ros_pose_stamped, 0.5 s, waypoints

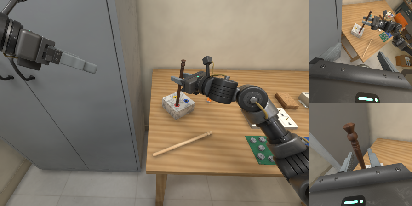R 674 29 216, 65 72 -25, 75 -67 0, 42. L 422 264 385, 55 -55 -63, -58 -79 18, 110. Camera 131 17 562, 71 15 -68, 21 -98 0
right_pose: {position: {x: 0.6741, y: 0.0286, z: 0.2160}, orientation: {x: -0.723, y: -0.323, z: -0.558, w: 0.249}}
right_gripper: {position: 0.0420}
left_pose: {position: {x: 0.4222, y: 0.2641, z: 0.3847}, orientation: {x: 0.869, y: -0.242, z: 0.377, w: 0.211}}
left_gripper: {position: 0.1100}

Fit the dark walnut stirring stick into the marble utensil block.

right_pose: {position: {x: 0.6745, y: 0.0292, z: 0.2166}, orientation: {x: -0.723, y: -0.323, z: -0.558, w: 0.249}}
right_gripper: {position: 0.0003}
